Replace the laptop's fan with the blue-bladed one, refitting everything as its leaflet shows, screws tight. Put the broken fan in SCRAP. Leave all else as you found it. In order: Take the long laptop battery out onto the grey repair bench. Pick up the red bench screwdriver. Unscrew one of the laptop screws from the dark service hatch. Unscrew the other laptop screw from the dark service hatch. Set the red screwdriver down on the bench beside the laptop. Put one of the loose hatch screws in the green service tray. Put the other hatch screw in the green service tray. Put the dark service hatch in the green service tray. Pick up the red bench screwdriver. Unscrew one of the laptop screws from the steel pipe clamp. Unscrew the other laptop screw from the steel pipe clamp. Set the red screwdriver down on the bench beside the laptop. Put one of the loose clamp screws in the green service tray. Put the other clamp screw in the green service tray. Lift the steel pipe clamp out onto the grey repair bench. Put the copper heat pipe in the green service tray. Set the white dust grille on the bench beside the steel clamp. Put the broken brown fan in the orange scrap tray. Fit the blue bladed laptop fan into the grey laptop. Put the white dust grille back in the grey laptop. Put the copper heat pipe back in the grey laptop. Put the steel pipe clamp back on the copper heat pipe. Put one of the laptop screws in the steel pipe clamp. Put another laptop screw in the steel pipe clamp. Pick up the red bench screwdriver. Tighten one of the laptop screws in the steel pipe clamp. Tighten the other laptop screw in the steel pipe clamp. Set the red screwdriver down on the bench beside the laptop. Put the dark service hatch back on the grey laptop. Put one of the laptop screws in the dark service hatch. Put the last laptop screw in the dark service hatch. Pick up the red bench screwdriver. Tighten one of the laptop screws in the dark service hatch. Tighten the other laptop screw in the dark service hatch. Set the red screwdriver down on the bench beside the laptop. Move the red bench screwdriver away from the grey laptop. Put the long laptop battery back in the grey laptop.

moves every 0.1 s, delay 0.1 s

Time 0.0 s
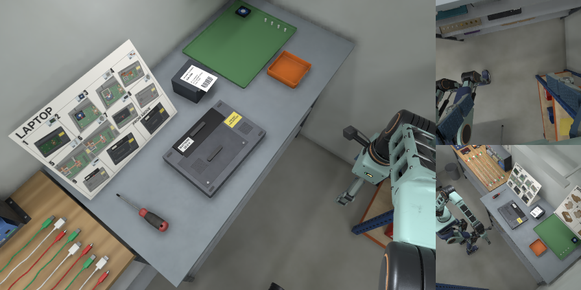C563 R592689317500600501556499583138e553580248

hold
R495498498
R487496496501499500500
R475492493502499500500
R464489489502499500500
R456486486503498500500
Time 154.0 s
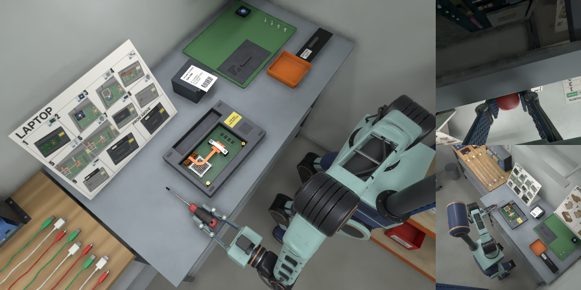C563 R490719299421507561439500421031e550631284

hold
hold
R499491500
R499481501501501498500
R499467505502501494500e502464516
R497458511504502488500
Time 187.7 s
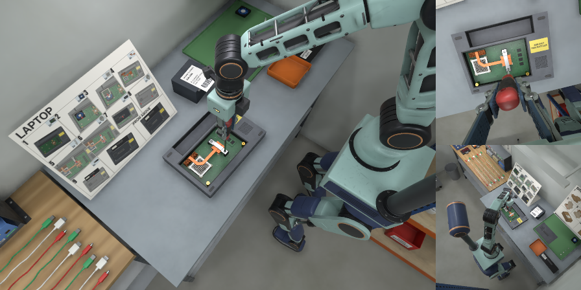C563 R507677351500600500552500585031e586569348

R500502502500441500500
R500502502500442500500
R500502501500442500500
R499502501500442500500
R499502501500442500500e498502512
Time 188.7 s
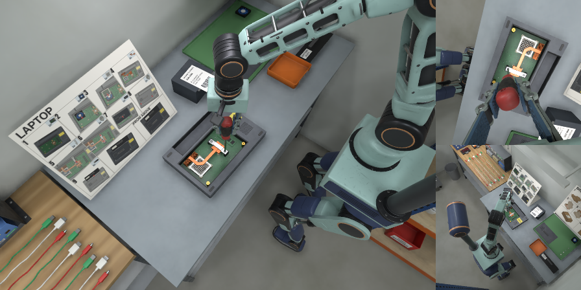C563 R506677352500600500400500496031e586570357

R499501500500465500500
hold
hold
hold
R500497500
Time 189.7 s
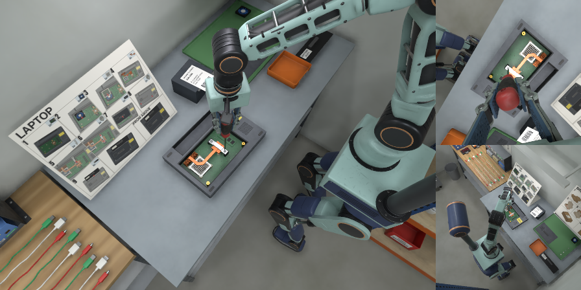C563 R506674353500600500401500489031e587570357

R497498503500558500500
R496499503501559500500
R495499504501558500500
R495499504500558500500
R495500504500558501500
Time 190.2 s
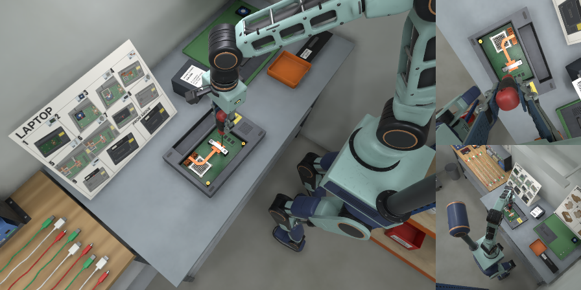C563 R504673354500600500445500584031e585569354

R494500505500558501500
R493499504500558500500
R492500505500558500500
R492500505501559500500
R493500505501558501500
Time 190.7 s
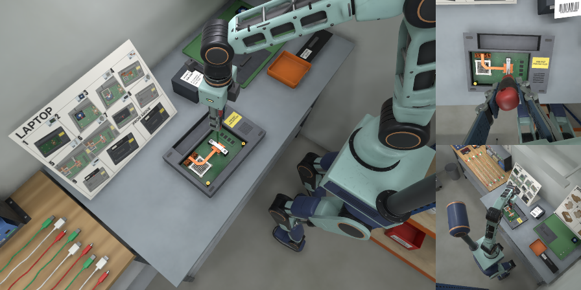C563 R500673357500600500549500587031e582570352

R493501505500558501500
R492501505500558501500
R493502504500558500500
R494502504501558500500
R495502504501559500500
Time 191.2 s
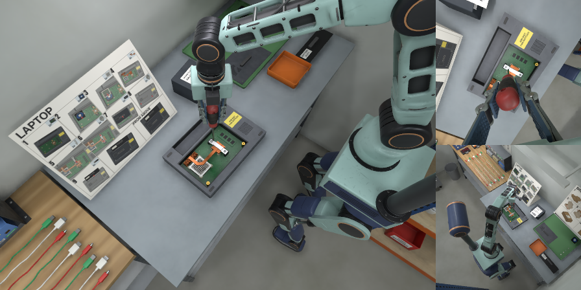C563 R496674360500600500600500496031e578572349

R496502503500558501500
R496503502500557501500
R498503502500554500500
R499503501500535500500
R500501501
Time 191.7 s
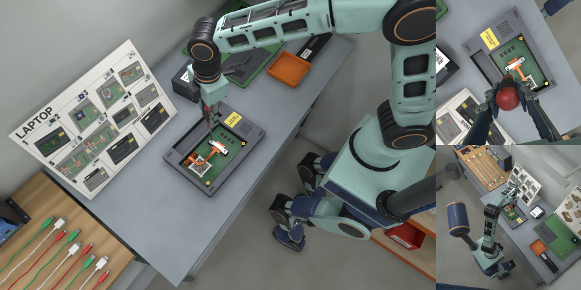C563 R494675361500600500548500412031e575573345

hold
hold
R500505500
R499509500500497500500
R500507500500477500500
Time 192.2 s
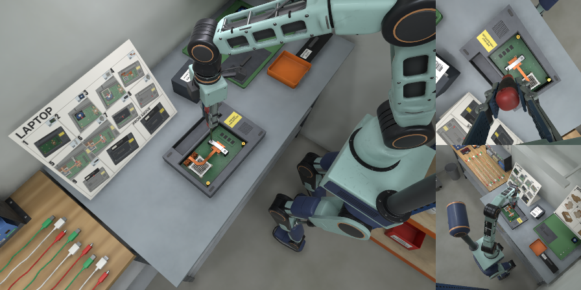C563 R494677361500600500545500411031e574573345

R501503499500454500500
R501502499500443500500
R501502500500442499500
R501502500500443499500
R501502501500442500500
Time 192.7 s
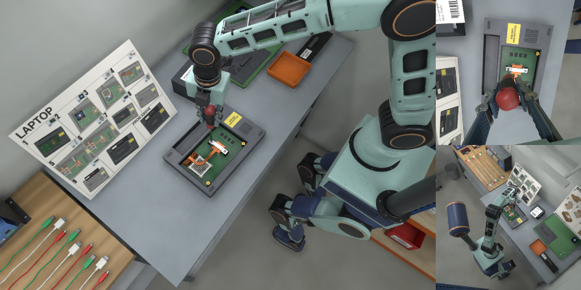C563 R494677361500600500597500477031e575574348

R502502501500442500500
R501502502500442500500
R500502502500442500500
R500502502500441500500
R500502502500441500500
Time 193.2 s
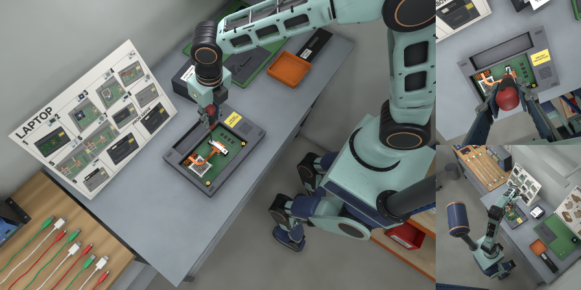C563 R495677361500600500566500575031e576573353

R500502502500442500500
R499502502500442500500
R499502501500442500500
R499502501500441500500e502503514
R499502501500442501500
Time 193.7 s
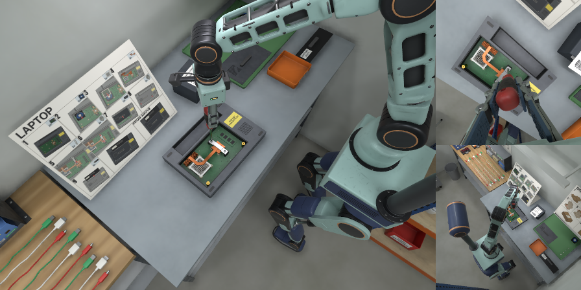C563 R495677362501600500464500593031e576574358

R499502501500442501500
R498502501500442500500
R498502501500443500500
R499502501499442500500
R499502500499442501500
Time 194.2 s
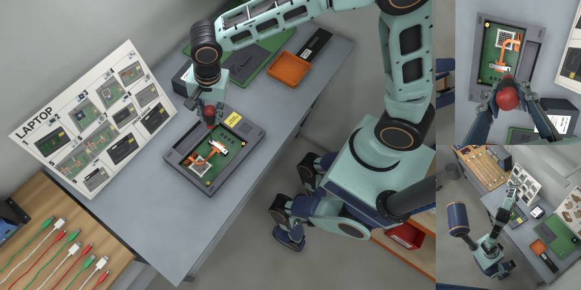C563 R495677362501600500401501512031e576576365

R499502500500446500500
R499502500500466500500
R499502500500487500500
hold
hold
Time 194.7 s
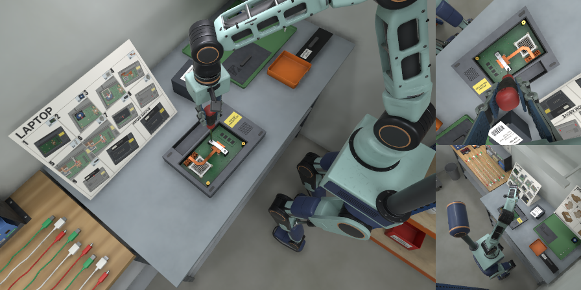C563 R494677362500600500413500451031e576578370

R500498501
R500494501500504501500
R501494501500524501500
R502497500500546500500
R501500499500555500500
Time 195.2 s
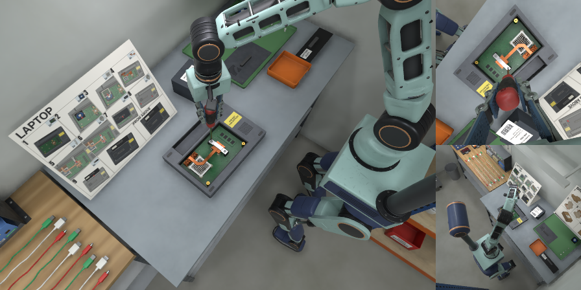C563 R495676362500600500403500474031e577577369

R501500499500557500500
R502499500500558500500
R502500500500558500500
R501500499501558500500
R501500499501557500500
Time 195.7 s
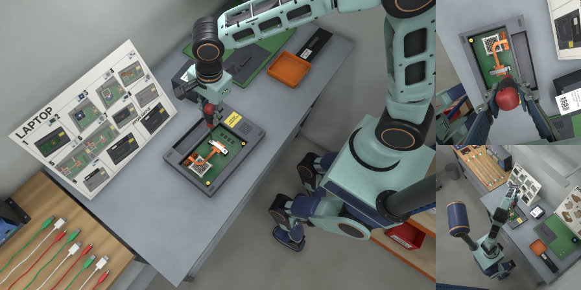C563 R495676362500600500431500573031e578574362

R500500498500557500500
R500500499500557500500
R500499499500557500500
R500499498500557500500
R500500499501558500500
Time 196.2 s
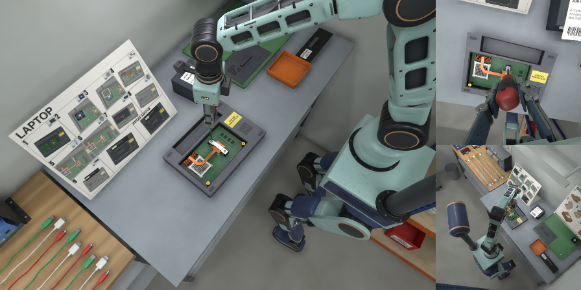C563 R495676361500600500532500595031e577574356

R499500499501558500500
R499500499501558501500
R499500499500558501500
R499500500500557500500
R498499500500557500500
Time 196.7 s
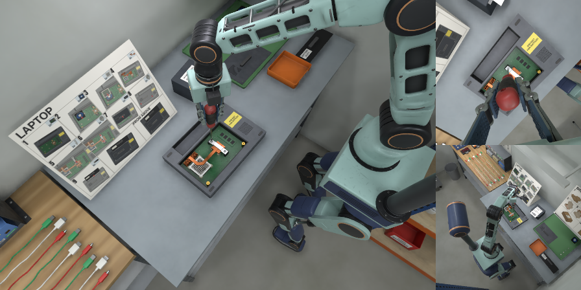C563 R495676361500600500599500516031e576573350

R498500500501557500500
R499500500501557500500
R499500501500557501500
R499500501500554501500
R500503500500533500500e498501499
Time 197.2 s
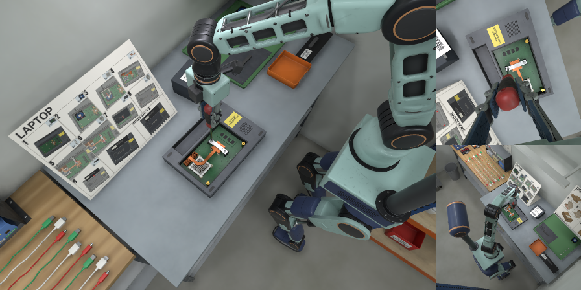C563 R494676361500600500561500421031e575573346

R500507500501508499500
R500505500500478500500
R501503499500455500500
R501502499500444500500
R501502500499441500500
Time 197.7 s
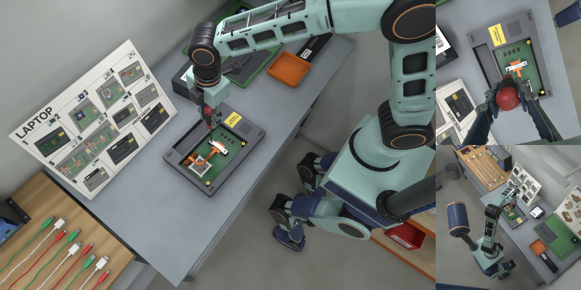C563 R494677361500600501579501438031e574574347

R501502500499441499500
R502502500500442500500
R502502500500442500500
R501502501499442499500
R500502501499441499500
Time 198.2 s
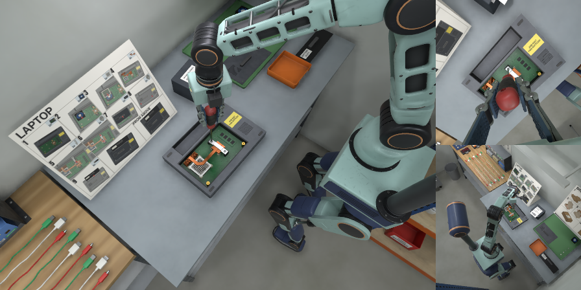C563 R495677361499600500591500541031e576573351

R501502501500441500500
R501502501500442500500
R500502502500442500500
R500502502499441499500
R500502502500442500500
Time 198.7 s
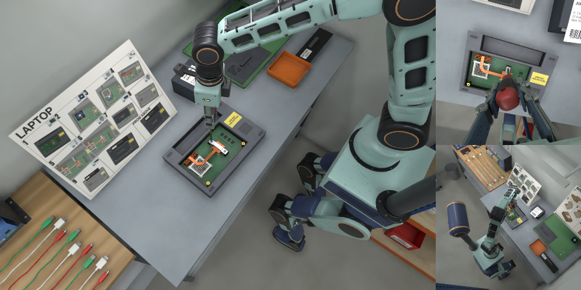C563 R495677361500600500507500600031e577574356

R499502501500442500500
R499502501500441500500
R499502501500441499500e500504516
R499502501500442500500
R499502501499442500500
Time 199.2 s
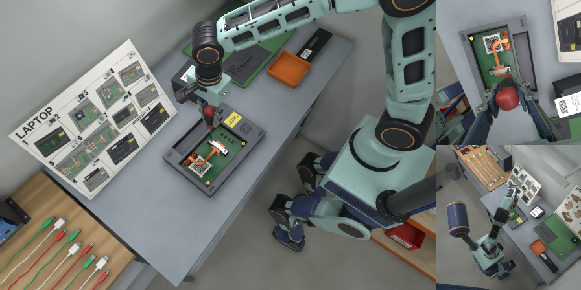C563 R495677362500600501415500552031e577575363

R498502501499442500500
R498502500500442500500
R499502500500445500500
R499502500500465500500
R500502501499487500500
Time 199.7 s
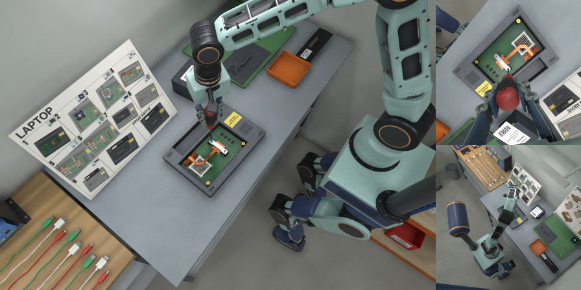C563 R494677362500600501411500455031e577578370

hold
R500502500
R500501499
R500498500
R500494500500504500500
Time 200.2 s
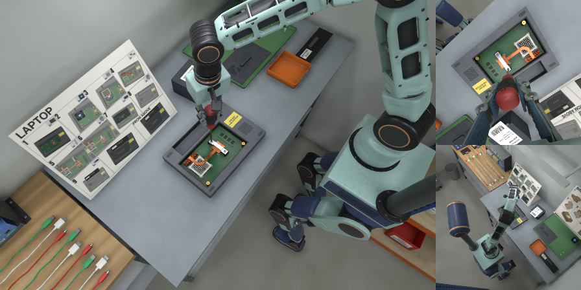C563 R494677362500600500413500451031e577578371

R500494500500524500500
R501498500500546500500
R501500500501556500500
R502499500501558500500
R501499500501557500500
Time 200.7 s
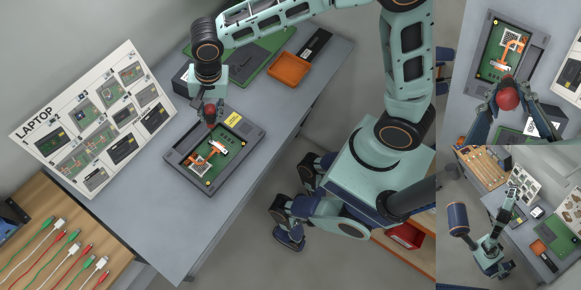C563 R495676362500600500401500517031e577576367

R501500499500557500500
R501500499500557500500
R501499499501557500500
R501499499501558500500
R500500498500558501500
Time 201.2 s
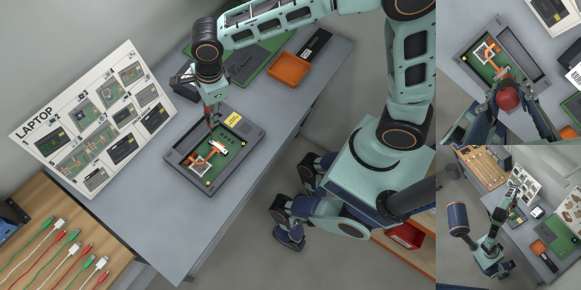C563 R495675362500600500469500595031e577574360

R500500499500557501500
R500500499500556500500
R499500498500558500500
R499500498501558500500
R499500499501558500500
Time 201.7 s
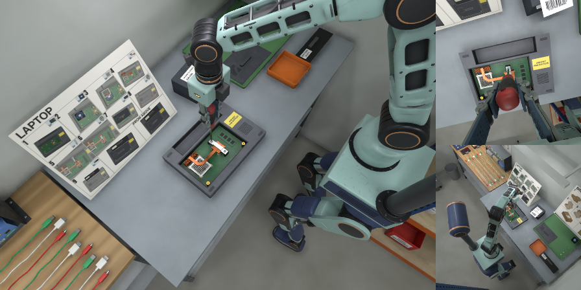C563 R495676361500600500569500573031e577573354

R499500500500558500500
R499500500500558501500
R499499500501558501500
R499499500501557500500
R499500500500557500500
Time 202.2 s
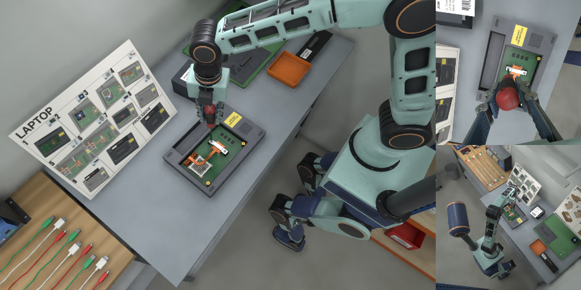C563 R495675361500600500596500473031e576573349

R499500501500558500500
R499500501500554500500
R499504501501534500500
R500507500501508500500
R501505499500477500500
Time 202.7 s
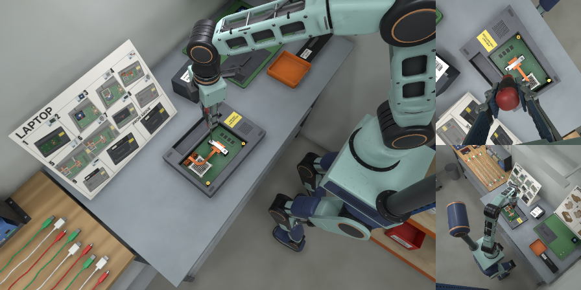C563 R494677361500600500545500411031e574574345

R501502499499454500500e502499511
R501502500499444500500
R501502500499443499500
R501502500500442499500
R501502500500442500500
